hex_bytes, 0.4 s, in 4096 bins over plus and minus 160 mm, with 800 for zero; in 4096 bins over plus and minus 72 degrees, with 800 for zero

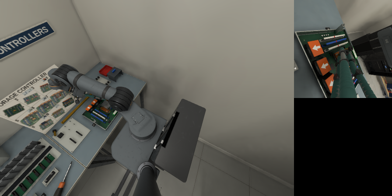R -345 679 402, 79 61 -1, 61 -79 2, 24. Base. Camera 751, 0 86 51, 100 0 0

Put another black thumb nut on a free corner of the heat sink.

8107DD7FE800800800DA4800800800
